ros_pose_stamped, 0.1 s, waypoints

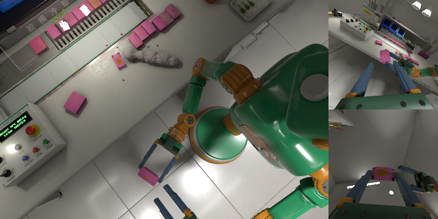R 448 -134 199, 95 27 18, -28 96 2, 69. L 461 -55 225, 3 -93 -38, -81 -24 53, 58. Camera 354 -160 1004, -10 -14 -99, -77 64 -1
right_pose: {position: {x: 0.4481, y: -0.1342, z: 0.1993}, orientation: {x: -0.082, y: 0.634, z: 0.114, w: 0.761}}
right_gripper: {position: 0.0692}
left_pose: {position: {x: 0.4614, y: -0.0552, z: 0.2248}, orientation: {x: 0.742, y: -0.371, z: 0.267, w: 0.490}}
left_gripper: {position: 0.0580}

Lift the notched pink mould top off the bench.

right_pose: {position: {x: 0.4497, y: -0.1072, z: 0.1993}, orientation: {x: -0.160, y: 0.630, z: 0.110, w: 0.751}}
right_gripper: {position: 0.0594}
left_pose: {position: {x: 0.4654, y: -0.0589, z: 0.2240}, orientation: {x: 0.748, y: -0.360, z: 0.268, w: 0.488}}
